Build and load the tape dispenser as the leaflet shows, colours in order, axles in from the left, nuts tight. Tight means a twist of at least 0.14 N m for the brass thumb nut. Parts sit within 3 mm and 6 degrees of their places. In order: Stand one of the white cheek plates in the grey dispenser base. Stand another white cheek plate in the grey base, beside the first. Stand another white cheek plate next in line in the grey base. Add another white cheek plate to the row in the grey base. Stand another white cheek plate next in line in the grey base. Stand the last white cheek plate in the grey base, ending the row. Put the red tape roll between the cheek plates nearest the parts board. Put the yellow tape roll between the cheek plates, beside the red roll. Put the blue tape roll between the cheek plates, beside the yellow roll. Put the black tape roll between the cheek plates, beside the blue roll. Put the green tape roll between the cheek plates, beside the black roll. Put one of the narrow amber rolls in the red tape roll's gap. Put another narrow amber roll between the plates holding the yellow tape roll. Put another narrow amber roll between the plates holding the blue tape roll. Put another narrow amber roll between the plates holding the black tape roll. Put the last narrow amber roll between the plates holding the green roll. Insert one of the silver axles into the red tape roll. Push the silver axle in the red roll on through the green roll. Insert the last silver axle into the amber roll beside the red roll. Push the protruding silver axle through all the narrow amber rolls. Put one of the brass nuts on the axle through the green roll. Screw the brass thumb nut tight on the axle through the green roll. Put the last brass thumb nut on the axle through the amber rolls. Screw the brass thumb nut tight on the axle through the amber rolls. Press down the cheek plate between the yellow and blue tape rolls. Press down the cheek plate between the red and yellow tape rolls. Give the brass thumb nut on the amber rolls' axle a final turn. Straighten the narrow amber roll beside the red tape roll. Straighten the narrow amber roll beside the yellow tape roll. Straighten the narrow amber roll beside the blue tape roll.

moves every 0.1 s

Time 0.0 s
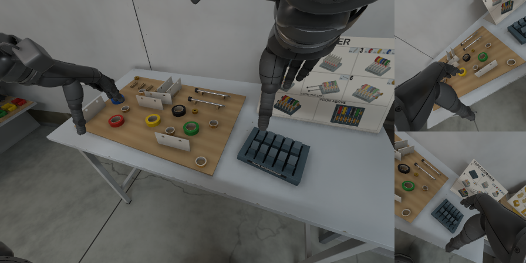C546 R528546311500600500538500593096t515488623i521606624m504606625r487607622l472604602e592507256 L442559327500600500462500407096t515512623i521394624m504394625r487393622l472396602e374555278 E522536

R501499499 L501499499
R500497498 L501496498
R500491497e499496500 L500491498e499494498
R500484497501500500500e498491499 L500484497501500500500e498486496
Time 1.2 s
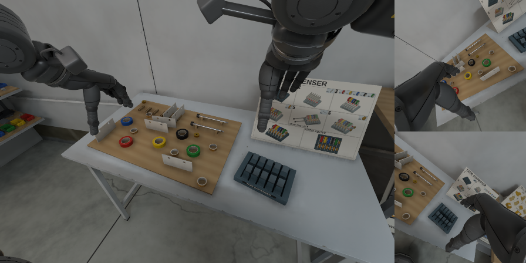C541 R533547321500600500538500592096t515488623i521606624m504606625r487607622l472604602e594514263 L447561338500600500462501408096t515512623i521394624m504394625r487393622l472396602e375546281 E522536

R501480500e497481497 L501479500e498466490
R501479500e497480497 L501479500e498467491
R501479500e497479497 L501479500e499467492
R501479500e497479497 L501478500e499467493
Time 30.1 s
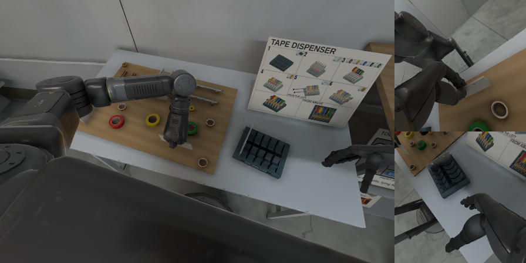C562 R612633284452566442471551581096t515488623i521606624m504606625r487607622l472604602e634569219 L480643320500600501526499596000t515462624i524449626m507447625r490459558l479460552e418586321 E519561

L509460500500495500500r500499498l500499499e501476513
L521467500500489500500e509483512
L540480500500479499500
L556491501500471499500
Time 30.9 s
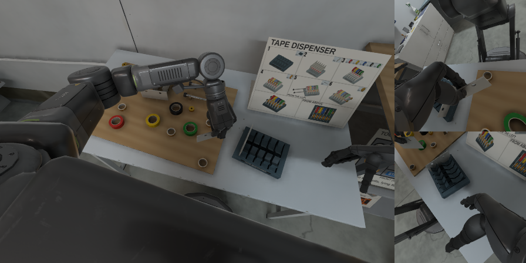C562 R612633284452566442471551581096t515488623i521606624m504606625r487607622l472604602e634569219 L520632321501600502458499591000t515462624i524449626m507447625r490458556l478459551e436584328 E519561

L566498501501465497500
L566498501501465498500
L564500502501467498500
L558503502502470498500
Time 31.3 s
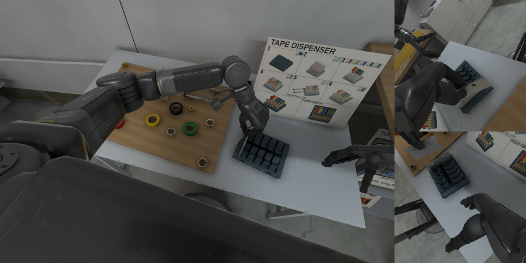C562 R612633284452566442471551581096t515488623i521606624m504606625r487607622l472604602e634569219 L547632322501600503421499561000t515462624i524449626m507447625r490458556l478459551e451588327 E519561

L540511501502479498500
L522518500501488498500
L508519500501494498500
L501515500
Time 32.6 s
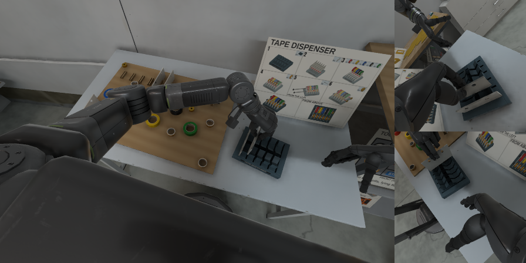C562 R612633284452566442471551581096t515488623i521606624m504606625r487607622l472604602e634569219 L556641322508600501410507542000t515462624i524449626m507447625r490458556l478459551e455595322 E519561

L499505499
L500505499
L500504499
L499503500t503485495m498507496r499499499l500499499
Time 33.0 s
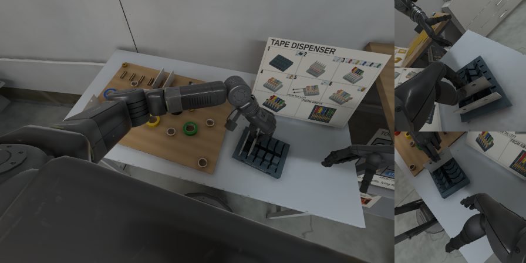C562 R612633284452566442471551581096t515488623i521606624m504606625r487607622l472604602e634569219 L556643322510600501409509541000t515462624i524449626m507447625r490458556l478459551e454597321 E519561

L496503501
L497503500
L499504499
L500504498
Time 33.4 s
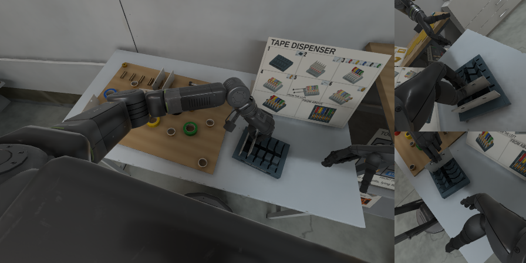C562 R612633284452566442471551581096t515488623i521606624m504606625r487607622l472604602e634569219 L556645322510599501409509541000t515462624i524448626m505447625r490457556l478458551e454597321 E519561

L500505499501500500500
hold
hold
hold
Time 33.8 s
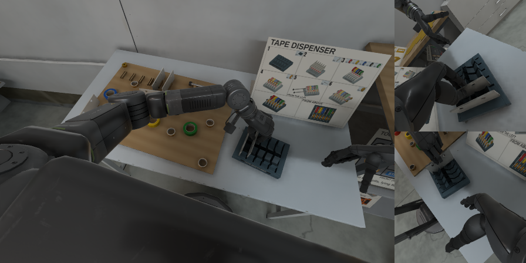C562 R612633284452566442471551581096t515488623i521606624m504606625r487607622l472604602e634569219 L556646322510600501409508541000t515462624i524448626m505447625r490457556l478458551e454598320 E519561

L498499498500502498500
L497500497500503497500
L498501498501502498500
L499501499502501500500
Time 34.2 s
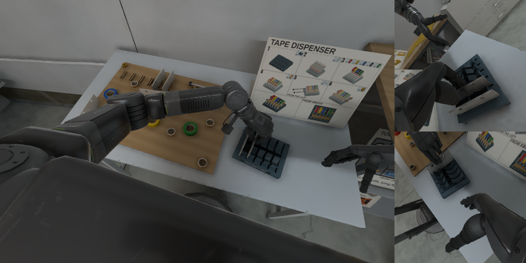C562 R612633284452566442471551581096t515488623i521606624m504606625r487607622l472604602e634569219 L556647321512599502411510544000t515462624i524448626m505447625r490457556l478458551e453599320 E519561

L501501498502500503500
L502500498503500505500
L502500498503500506500
L501500499503500505500
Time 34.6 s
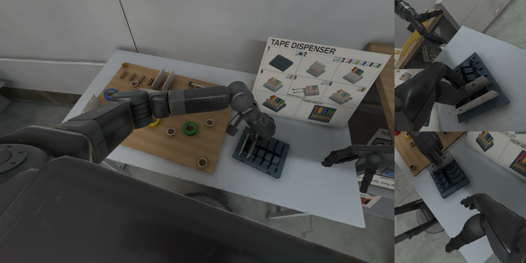C562 R612633284452566442471551581096t515488623i521606624m504606625r487607622l472604602e634569219 L556648321505600506410502544000t515462624i524448626m505447625r490457556l478458551e456597321 E519561

L501500499503500505500
L501500498503500504500
L501500498503500504500
L500500498501500502500
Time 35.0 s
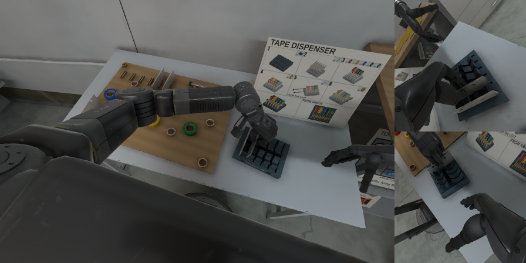C562 R612633284452566442471551581096t515488623i521606624m504606625r487607622l472604602e634569219 L557648320499600510410495544000t515462624i524449626m505448625r490457556l478458551e459596321 E519561

L496500498498500496500
L493500498495500491500t502484494m501505497
L492501498495500491500
L494500499496500494500
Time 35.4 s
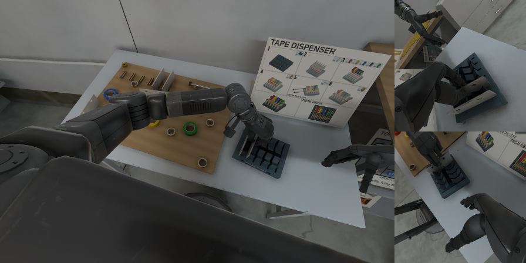C562 R612633284452566442471551581096t515488623i521606624m504606625r487607622l472604602e634569219 L555649320509600504410507544000t515462624i524448626m507447625r490457556l478458551e454598320 E519561

L497501501495500499500
L500502502493500503500
L501503503493500503500
L500503502495500502500
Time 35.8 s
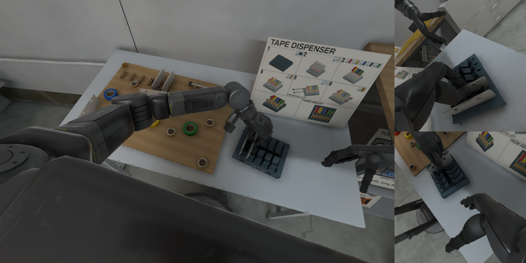C562 R612633284452565442471551581096t515488623i521606624m504606625r487607622l472604602e633569219 L555650321507600495410508543000t515462624i524448626m507447624r490457556l478458551e456599319 E519561

L499503502497500502500
L500502501498500501500
hold
hold
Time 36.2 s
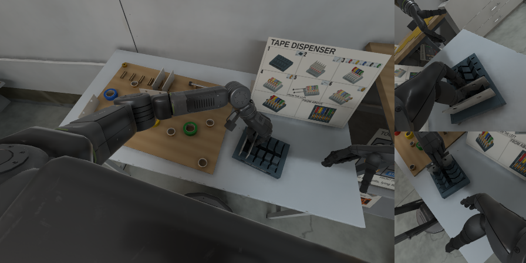C562 R612633284452566442471551581096t515488623i521606624m504606625r487607622l472604602e634569219 L556651321505600492410508543000t515462624i524448626m507447624r490457556l478458551e458599319 E519561

hold
L499502500t501492497i498504498m499503499
L498504500t500499500i500501500m500501500
Lt500501500i500499500m500499500
L499500499t500502500i500499500m500498500
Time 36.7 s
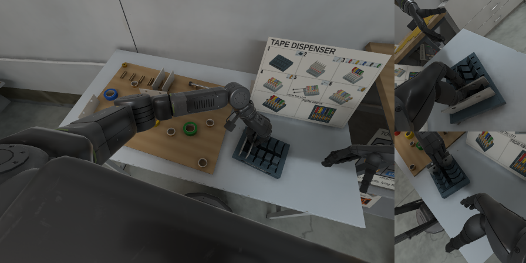C562 R612633284452566442471551581096t515488623i521606624m504606625r487607622l472604602e634569219 L555652321506600492410508543001t515463624i524448626m507446625r490457556l478458551e458599319 E519561

Li500496500m500497499
L499499499t501502500m500497500
L499495500t501508500i501487500m500492500r500501504l500501503
L499490500i500485500m500492501
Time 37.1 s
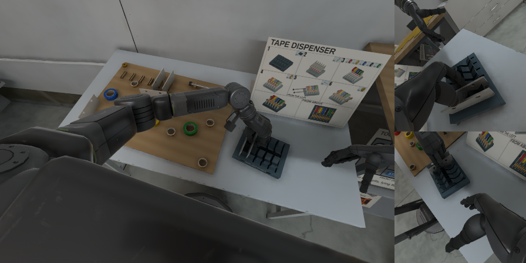C562 R612633284452566442471551581096t515488623i521606624m504606625r487607622l472604602e634569219 L555652321505600492410508543009t515467624i524443626m507442625r490458556l478458551e458599319 E519561

L499484500500500500500t500504500i499490499r500502507l501502506e499492507
L498480500i499498499l501501503
L494475504500495500500i500502500r500499503l500500503
L488472509500489500500m499499500r500500502l500500502
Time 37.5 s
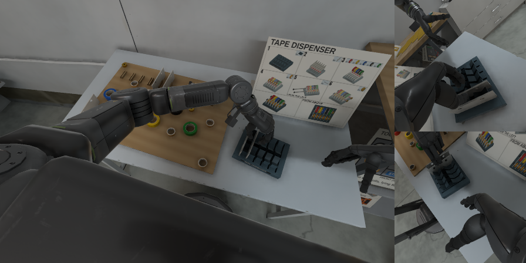C562 R612633284452565442471551581096t515488623i521606624m504606625r487607622l472604602e633569219 L555644322505600493409508541021t515471624i524434625m507436625r490459563l478460556e455596322 E519561

L478480519499479501500r500500502
L470490526499470501500
L464497530499465501500r500500501l501500501
L463498531499463501500r500501501
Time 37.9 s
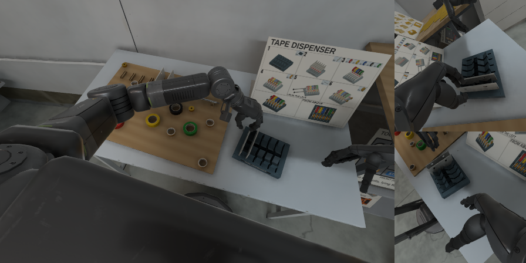C562 R612633284452566442471551581096t515488623i521606624m504606625r487607622l472604602e634569219 L544639332507600494400507504021t515471624i524435626m506435625r490459565l478460558e440594322 E519561

L463499532499463501500
L464500531499463501500l500501501
L464499532499462501500
L464499532499463502500
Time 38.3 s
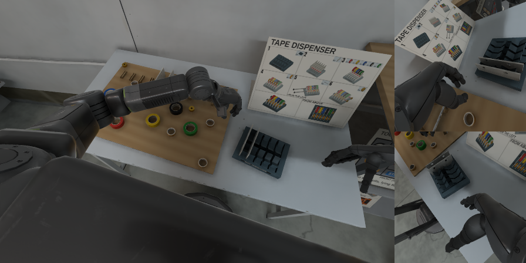C562 R612633284452566442471551581096t515488623i521606624m504606625r487607622l472604602e634569219 L529638345508600496413505452021t515471624i524435626m506435625r490460566l479461559e427597318 E519561

L463499533499463502500
L463500533499462502500
L464500532499463501500
L464500531499463501500e499503497
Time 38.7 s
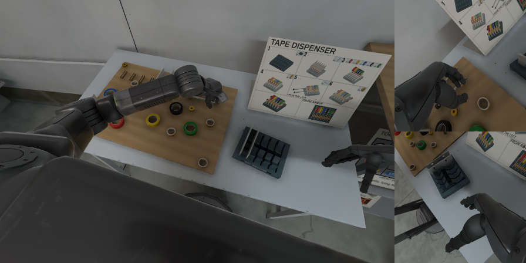C562 R612633284452566442471551581096t515488623i521606624m504606625r487607622l472604602e634569219 L515638359508600499449503414021t515471624i524435626m506435625r490460566l478461559e423599314 E519561

L463499532499462502500
L463499532499463502500
L464500532499463502500
L464501532498462502500
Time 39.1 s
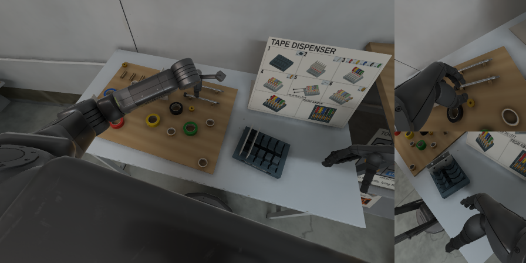C562 R612633284452566442471551581096t515488623i521606624m504606625r487607622l472604602e634569219 L499638373506600501501501400021t515471624i524435626m506435625r490460566l478461559e425600314 E519561

L465500532498462502500
L465500532499463502500e520496510
L464499533499463502500e522492512
L464499532498463502500e525490514
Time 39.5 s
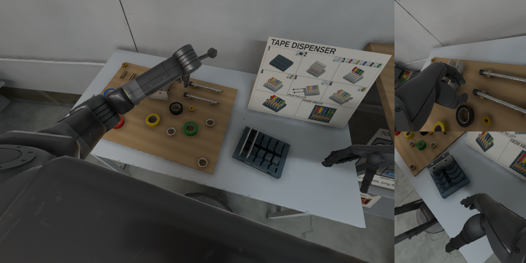C562 R612633284452566442472551581096t515488623i521606624m504606625r487607622l472604602e634569219 L484638387503600502552500415021t515471624i524435626m506435625r490460566l478461559e433599317 E519561

L465500532498463502500
L466501532499463502500
L469503529499466501500
L473508523499472501500
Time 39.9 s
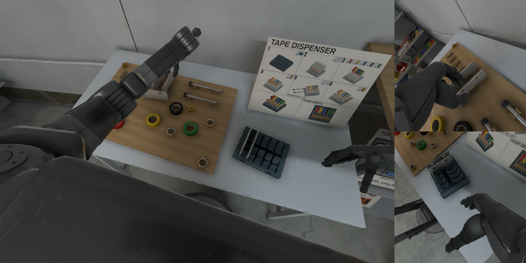C562 R612633284452566442471551581096t515488623i521606624m504606625r487607622l472604602e634569219 L470639400501600500588499452021t515471624i524435626m506435625r490460566l478461559e445593324 E519561

L482512514500483501500
L492512506500492501500
L498508501
hold
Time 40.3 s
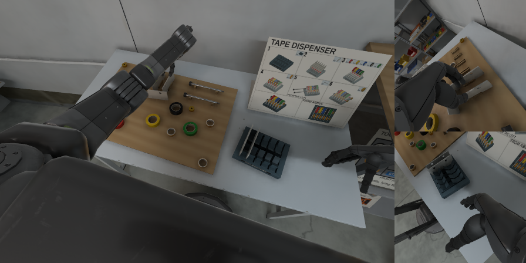C562 R612633284452566442472551581096t515488623i521606624m504606625r487607622l472604602e634569218 L466644404500600500595500468021t515471624i524435626m506435625r490460566l478461559e452589326 E519561

hold
hold
hold
L500510498500500499500t500497500i500503500m500503500
L500520497t500495500i500506500m500505500
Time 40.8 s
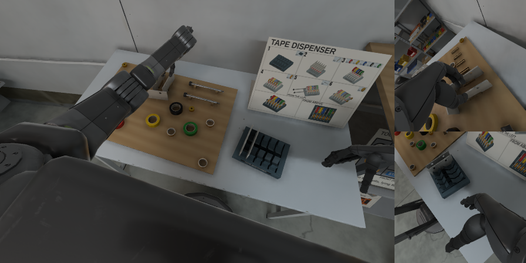C562 R612633284452566442471551581096t515488623i521606624m504606625r487607622l472604602e634569218 L466645404500600500595500467019t515470624i524436626m506436625r490460566l478461559e453589326 E519561

L500523497
L499517498t500496500i500506500m500505500
L499509499t500496500i500506500m500505500
Lt500496500i500506500m500505500
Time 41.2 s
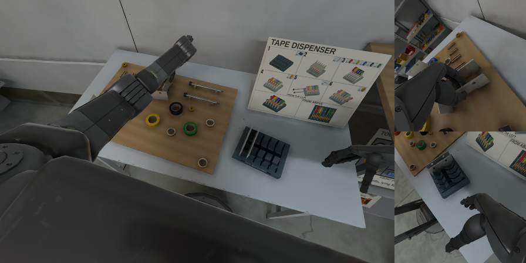C562 R612633284452566442471551581096t515488623i521606624m504606625r487607622l472604602e634569218 L466653403500600500595500467007t515465624i524443626m506442625r490460566l478461559e455591325 E519561

Lt500496500i500506500m500505500
Lt500496500i500505500m500505500
Lt500497499i499503499m500501499
Lt501491497i498505498m500502498r500499498l501500499
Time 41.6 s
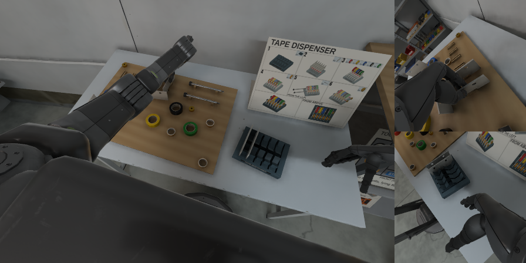C562 R612633284452566442471551581096t515488623i521606624m504606625r487607622l472604602e634569219 L466653404500600500595500467001t515463625i525447626m506447626r490460566l478461559e455591325 E519561

Lt501485494i498507496m500505496r500500497l501500497
Lt501484494i498508496m500506497r500500497
Li498509496m500507497r500500497l501500497
L499497499r500500497l501499497
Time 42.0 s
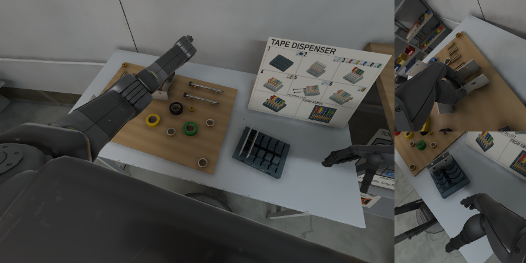C562 R612633284452566442471551581096t515488623i521606624m504606625r487607622l472604602e634569218 L466653404500600500595500467000t515461624i524447625m507447625r490460562l479461556e455591325 E519561

L499491499r500500497
L499481499r500500497l500500498
L499467499r500499497l500500498
L500457499500501500500
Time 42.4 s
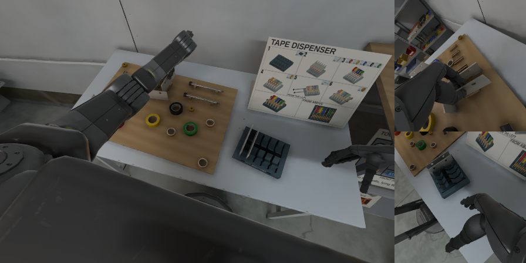C562 R612633284452565442471551581096t515488623i521606624m504606625r487607622l472604602e634569218 L466646403500600500595500467000t515461624i525448625m507447625r490460559l479460553e452591325 E519561

L505458494500506500500e482496503
L513469487500514500500t502485495r500499498l500499499
L523482478500524501500
L531493471500531501500
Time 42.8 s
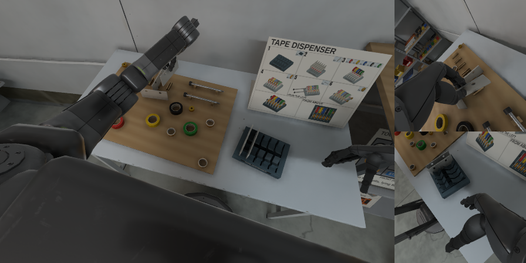C562 R612633284452565442471551581096t515488623i521606624m504606625r487607622l472604602e634569218 L472632399500600501587501450000t515461624i525448625m507447625r490459557l479459552e444592324 E519561

L535499467500535501500t502485494r499499499l500499499
L535499467500536500500
L536499467500536500500e480507490
L536500467500536500500e483503493
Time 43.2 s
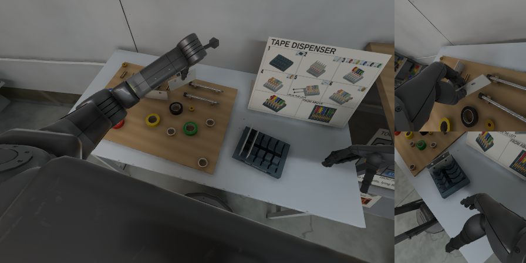C562 R612633284452565442471551581096t515488623i521606624m504606625r487607622l472604602e634569219 L487632385499600502551502414000t516461624i525448625m507447625r490458556l478458551e435598319 E519561

L535499468500536501500
L536499467500537501500
L536499468500536500500
L535499468500536500500
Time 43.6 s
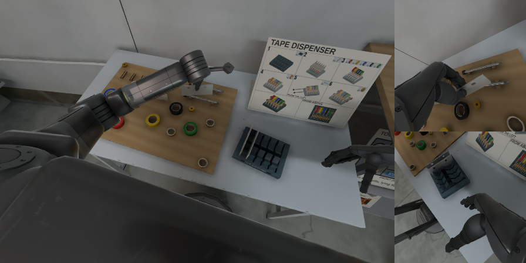C562 R612633284452565442471551581096t515488623i521606624m504606625r487607622l472604602e634569219 L502632372498600503501503400000t516461624i525447625m507447625r490458556l478458551e430599317 E519561

L535499468500536500500
L535499468500536500500e497496503
L535499468500536500500
L535498468500536501500
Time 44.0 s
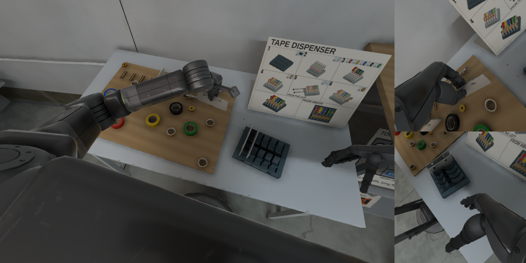C562 R612633284452565442471551581096t515488623i521606624m504606625r487607622l472604602e634569219 L517632358499600504451503413000t516461624i525447625m507447625r490458556l478458551e429598317 E519561

L536498468500536500500
L536498468500536500500
L535498469500535500500
L535498469500536500500t503485494r500499500
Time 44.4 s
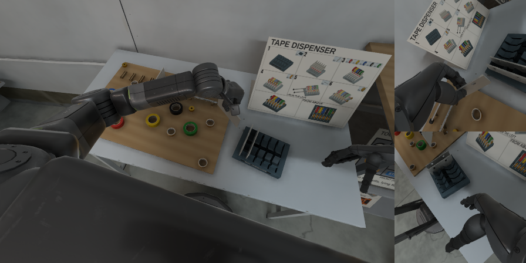C562 R612633284452566442471551581096t515488623i521606624m504606625r487607622l472604602e634569219 L532632345499600505414502449000t516461624i525448625m507446625r490458556l478458551e434596320 E519561

L536498469500536500500
L536498469500536501500
L536498468500536501500
L536498468500536500500
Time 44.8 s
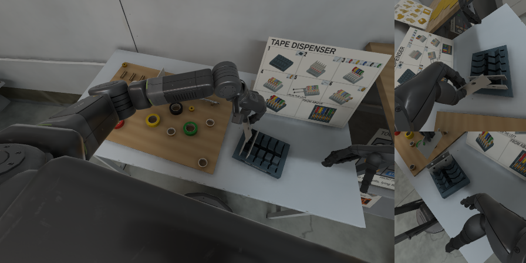C562 R612633284452566442471551581096t515488623i521606624m504606625r487607622l472604602e634569219 L548631331500600505400501500000t516461624i525447625m507447625r490457556l478458551e446592324 E519561

L534500469500534500500
L531502472500531500500
L522510479500524500500
L512517488500514500500
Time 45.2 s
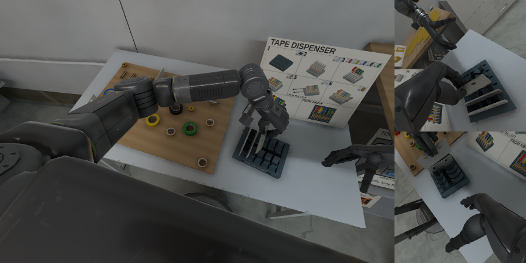C562 R612633284452566442471551581096t515488623i521606624m504606625r487607622l472604602e633569219 L561633320502600505409500542000t516461624i525447625m507447625r490457556l478458551e462590324 E519561

L504518495500506500500
L500514498
L499508499
hold
